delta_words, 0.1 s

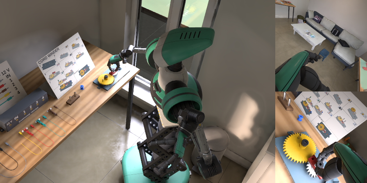R -62 1548 1710, -3 100 1, -99 -3 15, 17, tips 16 29 124, 23 59 126, 6 62 125, -10 43 56, -22 42 51. L 159 1044 657, -83 53 -14, -26 -15 95, 96, tips 15 12 123, 21 -106 124, 4 -106 125, -13 -107 122, -28 -104 102. Base. Camera 1613, 6 72 69, 100 -8 0

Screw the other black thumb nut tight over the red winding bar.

R left 1 cw 20 tipleft 1 close 15t503516495i498490496m500490496r500500500l500500500 L right 0
